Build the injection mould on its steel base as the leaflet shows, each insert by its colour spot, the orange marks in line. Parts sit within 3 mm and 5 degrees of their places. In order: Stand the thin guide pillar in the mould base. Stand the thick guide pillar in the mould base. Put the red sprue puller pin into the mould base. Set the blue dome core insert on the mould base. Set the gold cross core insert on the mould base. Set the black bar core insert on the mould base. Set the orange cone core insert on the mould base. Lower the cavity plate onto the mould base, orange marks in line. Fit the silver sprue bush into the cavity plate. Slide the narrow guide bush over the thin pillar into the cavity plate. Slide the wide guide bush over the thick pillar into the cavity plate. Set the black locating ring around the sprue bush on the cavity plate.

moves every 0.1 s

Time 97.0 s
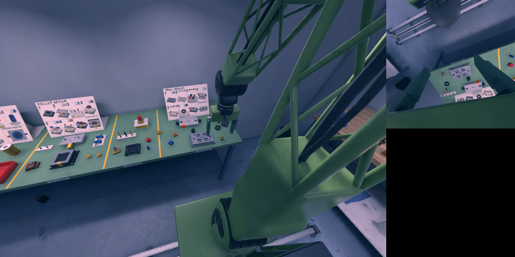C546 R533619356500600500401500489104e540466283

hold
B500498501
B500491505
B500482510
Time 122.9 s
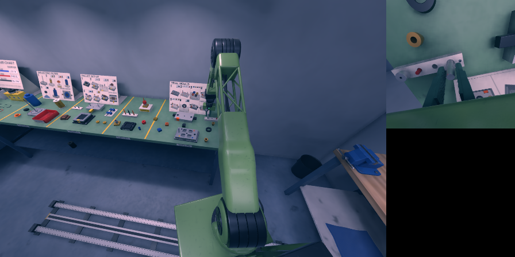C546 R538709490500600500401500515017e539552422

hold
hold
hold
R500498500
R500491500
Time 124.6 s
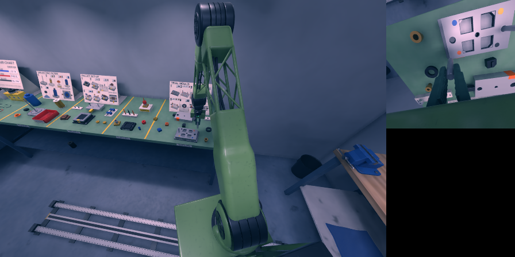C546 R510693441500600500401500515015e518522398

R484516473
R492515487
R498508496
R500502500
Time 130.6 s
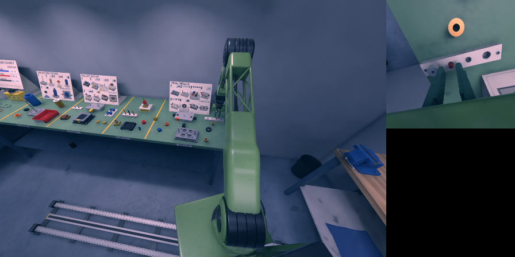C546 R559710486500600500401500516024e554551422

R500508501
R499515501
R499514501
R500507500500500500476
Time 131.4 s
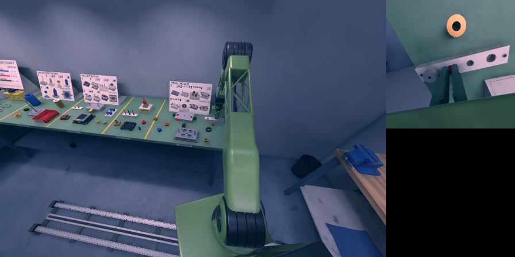C546 R559715487500600500401500516009e554555424

R500492500
R500483500
R500473500
R499466499
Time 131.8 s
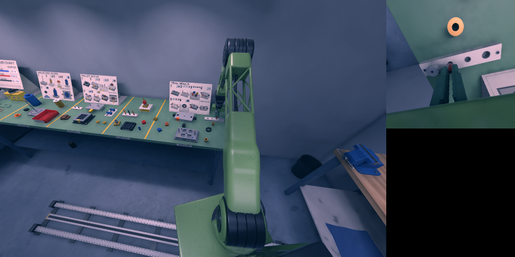C546 R559709487500600500401500516009e553550421

R491456493
R481451486
R468462477
R457479470
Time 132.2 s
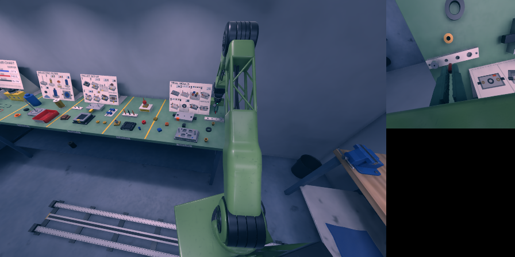C546 R550690481500600501401500516009e547535411

R451492466
R449497464
R449500464
R449500464
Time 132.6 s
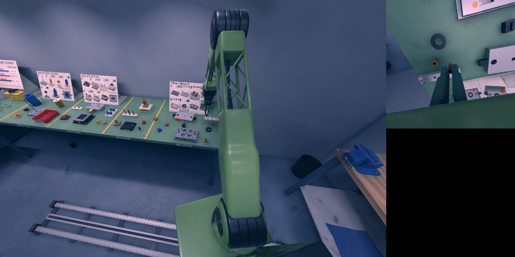C546 R528688465500600500401500516009e532527404

R450500463
R450499464
R450500464
R450501464
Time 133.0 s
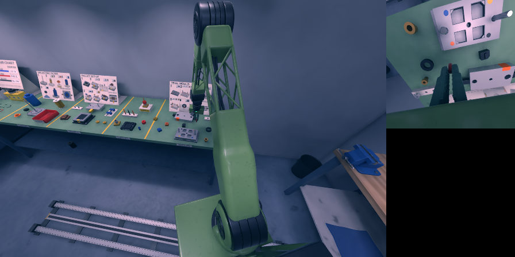C546 R506688450500600500401500516009e516522398

R454505467
R460511472
R475522482
R488530492
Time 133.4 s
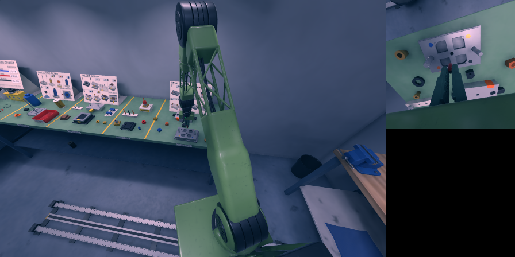C546 R489693438500600500401500516009e503523396

R497533498
R499529499
R500519500
R501509501
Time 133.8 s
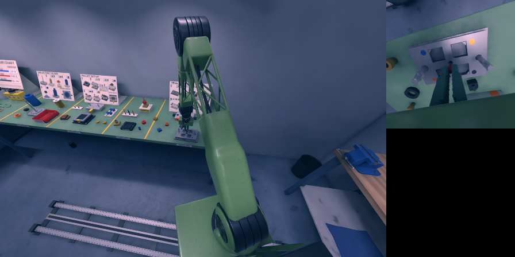C546 R488705437500600500401500516009e499532402

R501503500
hold
hold
hold
R500501500
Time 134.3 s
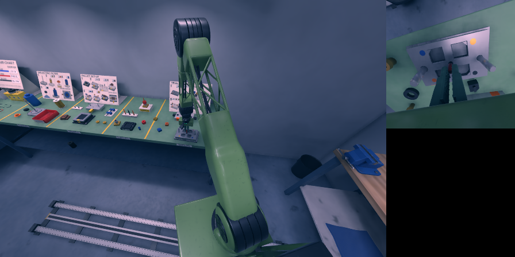C546 R488706437500600500401500516009e499533403

R499502500
R499503500
R500504500
R500505500
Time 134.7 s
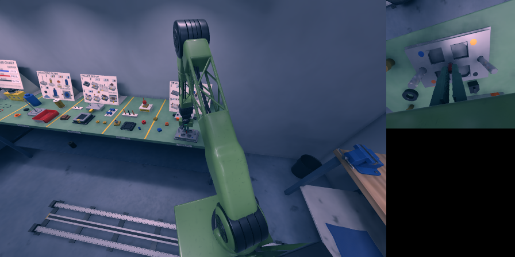C546 R488708437500600500401500516009e499534404

R500505500
R500504500
R500505500
R500505500
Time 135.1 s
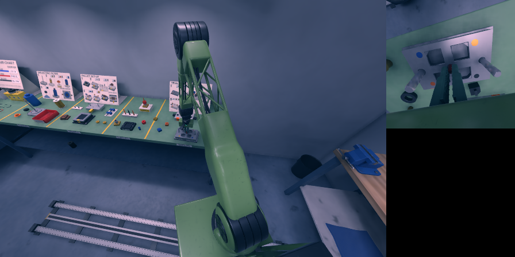C546 R488710437500600500401500516009e499536405

R500505500
R500505500
R500505500
R500504500
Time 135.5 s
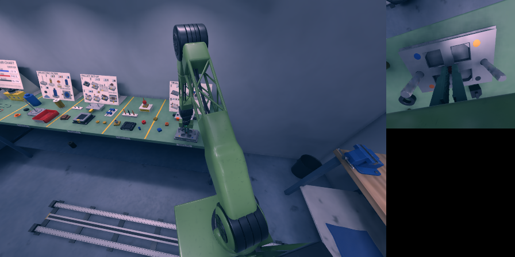C546 R488712437500600500401500516009e498538406

R500503500
hold
hold
R500501500500500500510
hold
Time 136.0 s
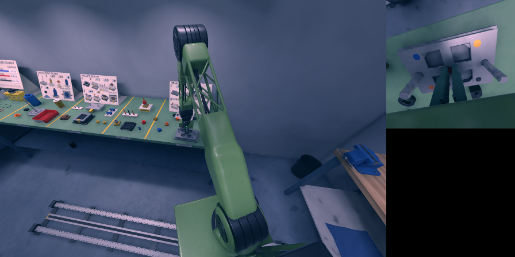C546 R488713437500600500401500516010e498538407

hold
hold
R500499500
R500490500
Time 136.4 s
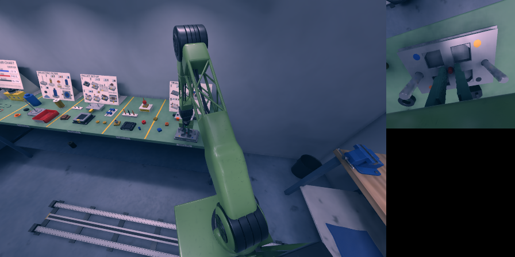C546 R488712437500600500401500516019e498538407

R500479500
R500466499
R497460501500498500537
R479463505500492500500
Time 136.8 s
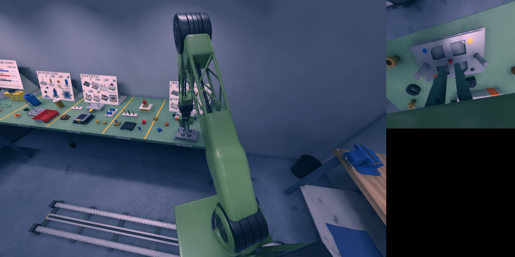C546 R488699437500600500401500515019e500528399

R458473510500485499500
R443487514500480499500
R438495515499477500500
R436500516499476500500
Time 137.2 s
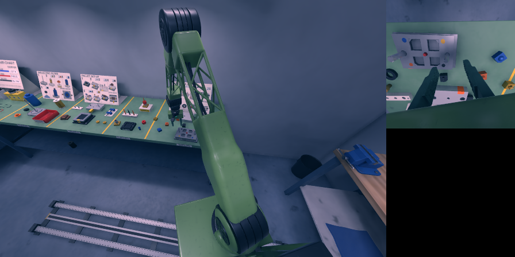C546 R465691443500600500401500487056e487526393

R435501516500477500500
R436503516500477501500
R439507516500477501500
R449519512501481501500
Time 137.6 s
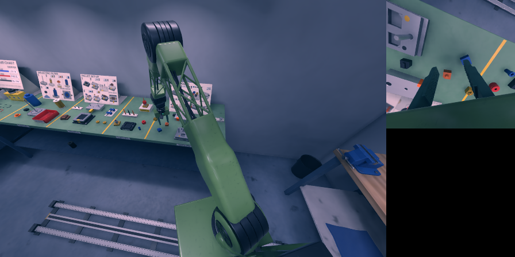C546 R437693450501600499412500453056e471536393

R462530509501486501500
R478535506500492500500
R490535503500497500500
R497524500
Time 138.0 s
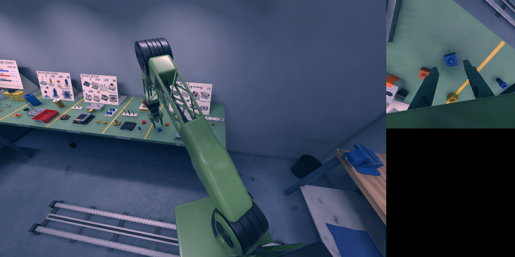C546 R426707453501600499420500441056e461549397

R500511500
R501503500
R500501500
hold
R500500500
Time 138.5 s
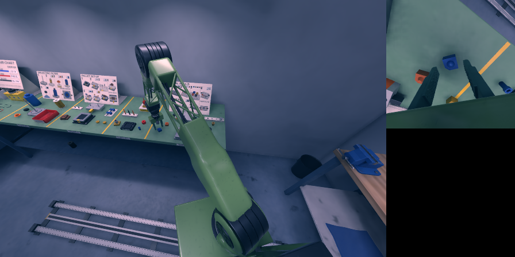C546 R426710453500600500419500441056e461551398

hold
hold
R500506500500499500500
R499511500
R499515500
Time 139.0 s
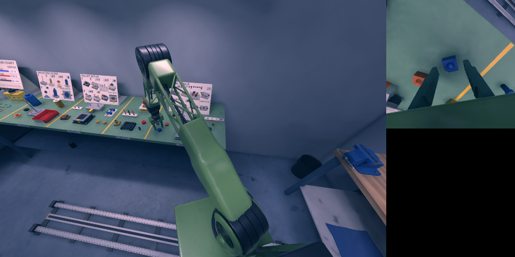C546 R426713453500600500420500440056e460553399

R500515500
R500512500
R500507500500500500460
R500502500500500500460
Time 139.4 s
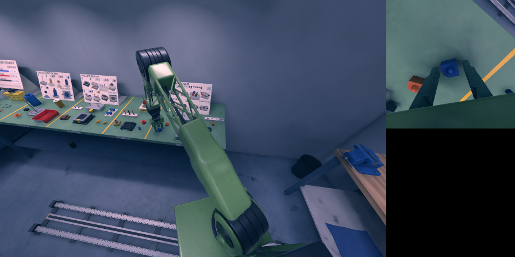C546 R426717453501600500420500440047e459556401

R500500500500500500460
R500500500500500500460
hold
hold
R500498500
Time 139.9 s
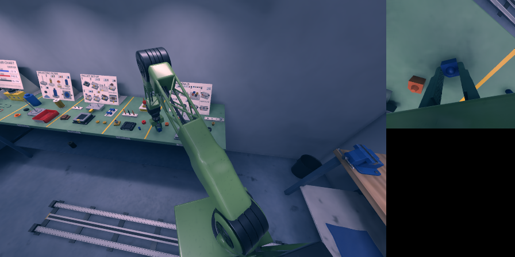C546 R426717453500600500420500440032e459557401

R501488500
R501475500500501500500
R505459498500505500500
R510449496500510500500
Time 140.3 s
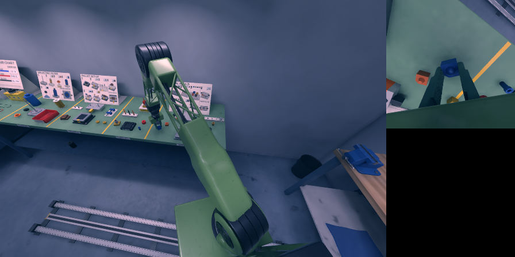C546 R427707452500600500418500443032e462549397

R520449493500520500500
R529458490500529500500
R534475489500535500500
R536489488500537500500
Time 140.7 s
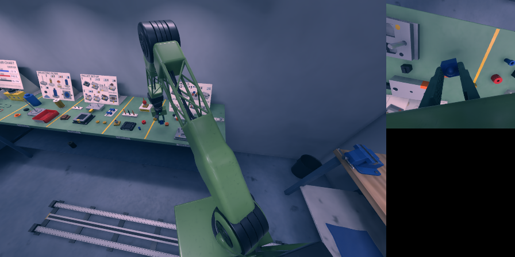C546 R438690449500600500402500480032e472532391

R537497488500537500500
R538499488499537500500
R537499488499537500500
R536500488500538500500
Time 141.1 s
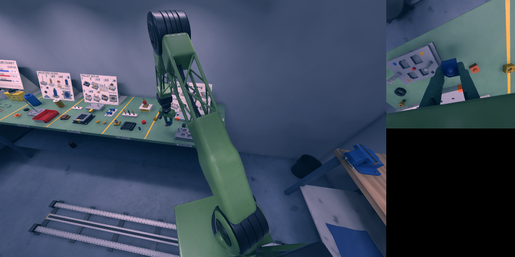C546 R454689443500600500407500536032e482526390

R536500487500538499500
R537499487500537499500
R537499488500537500500
R537499488500537500500
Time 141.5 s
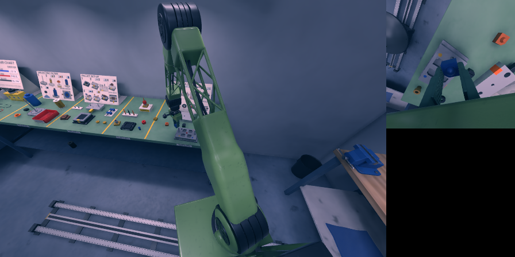C546 R471689437500600500442500581032e491522390

R536499487500537500500
R536501487500537500500
R537505488499537500500
R535510488499535500500
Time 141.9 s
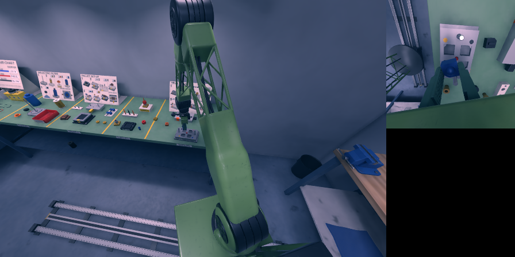C546 R487690432500600500495500600032e501519391

R524520491500525499500
R511529496500512499500
R503533500500504500500
R502529500500501500500
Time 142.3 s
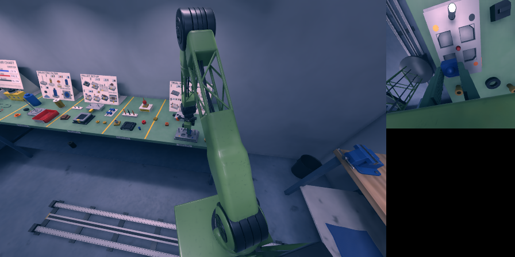C546 R494702429500600500519500598032e503527399

R501518499
R499509500
hold
R500500500
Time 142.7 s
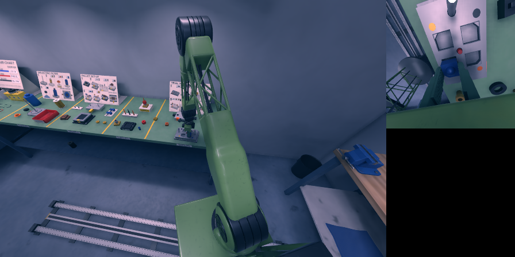C546 R494707429500600500519500598032e502532403

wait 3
R500500499
R500502499
R500503500
R500504500
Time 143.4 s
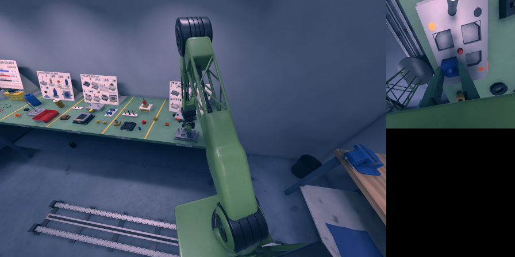C546 R494708429500600500519500598032e501532403

R500504500
R500505500
R500505500
R500505500
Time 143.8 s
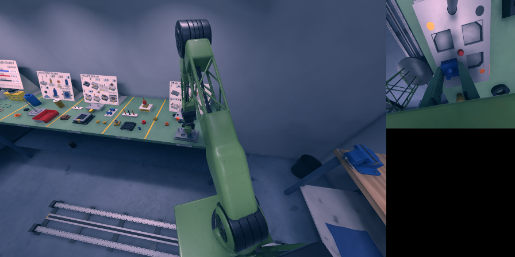C546 R494710429500600500519500598032e501534405

R500504500
R500503500
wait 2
R500499500
hold
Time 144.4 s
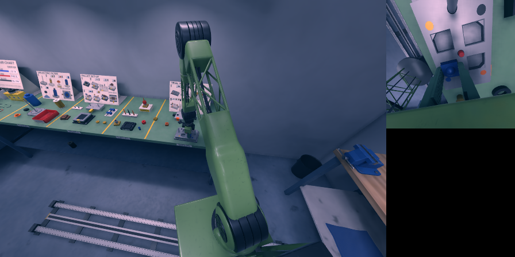C546 R494711429500600500519500598032e501535405

hold
R500500500
R500500500500500500510
R500500500500500500509
hold
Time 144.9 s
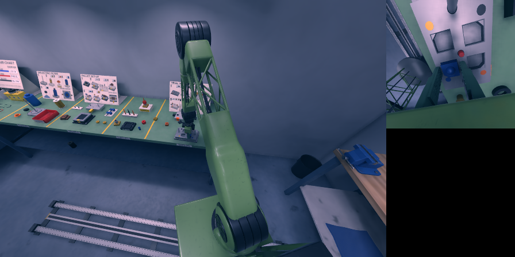C546 R494711429500600500519500598041e501535405

hold
R500497500
R500489500
R500478500
R500465500
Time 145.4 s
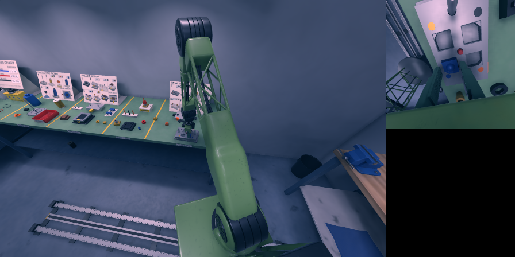C546 R494707429500600500519500598041e502531402

R494461504500501500515
R478467516
R462478528500501500500
R452490534500502500500
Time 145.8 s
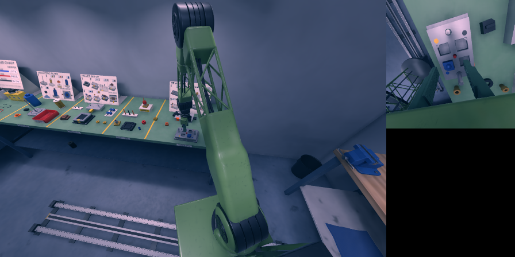C546 R485692436500600500521500598056e499522394

R449497536500502500500
R448501537500502500500
R448501538500502501500
R448500537501502501500
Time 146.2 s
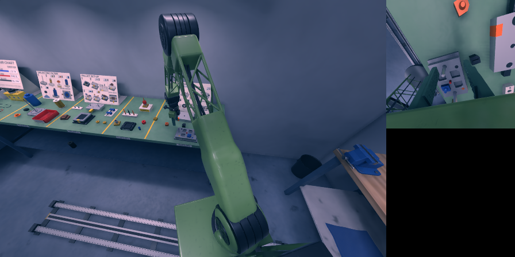C546 R462692452500600499524501597056e487531396

R448500538501502500500
R448501537500502500500
R448501537500502501500
R449500538501502501500
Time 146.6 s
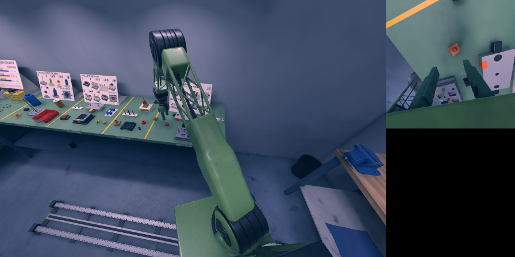C546 R439692469500600499527501596056e475543400

R449501537501502500500
R449505537501502500500
R453512534501502501500
R463523527
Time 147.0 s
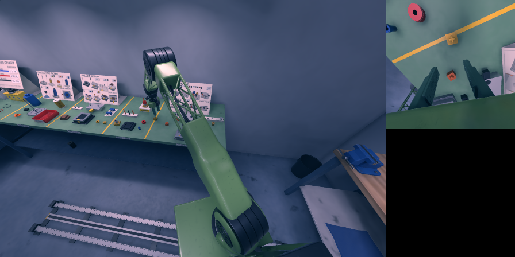C546 R417694485500600500530500595056e463560406

R475532519501501501500
R486537511
R494532504
R499519501500500500500
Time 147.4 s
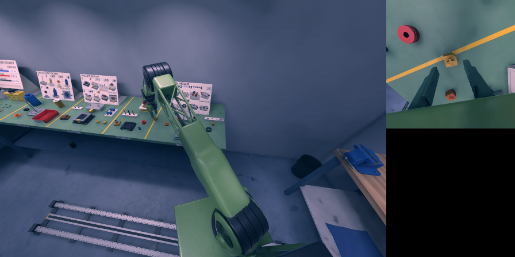C546 R410708490500600500531500595056e458575411

R500508500
hold
hold
hold
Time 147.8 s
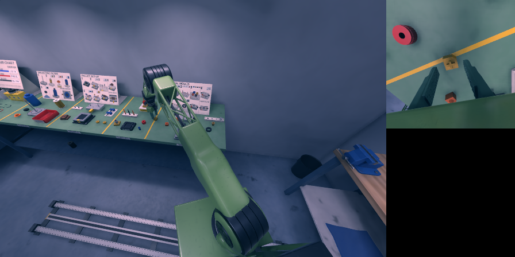C546 R410710490500600500531500595056e457577411

R500506500
R500512501500501500500
R500516501
R500515500
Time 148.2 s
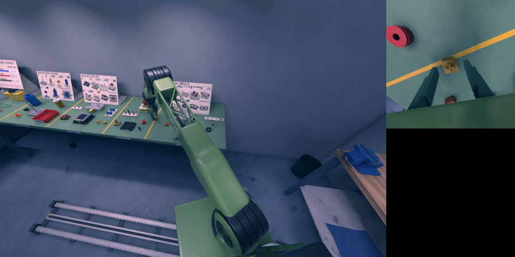C546 R410714490500600500532500595056e457580412

R500511499
R500506500500500500460
R500502500500500500460
R500501500500500500460
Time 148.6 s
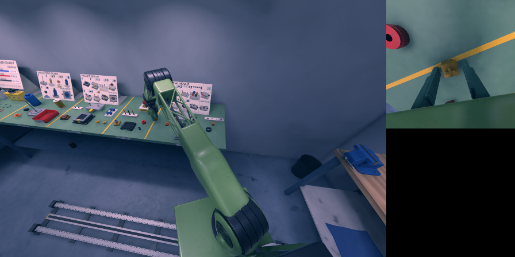C546 R410717490500600500532500595042e457582413

R500500500500500500460
R500500500500500500468
hold
R500498500
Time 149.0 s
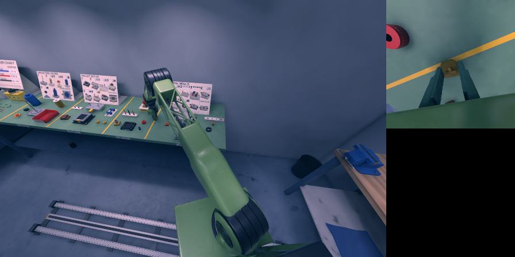C546 R410717490500600500532500595032e456582413

R500489499
R501476499500499500500
R504459497501497500500
R508449493500494500500
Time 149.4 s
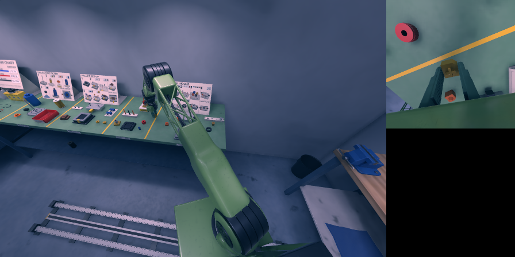C546 R411705489500600501528499596032e458574410

R518448485500488500500
R529456477500481500500
R539473469499474500500
R545488464499469500500
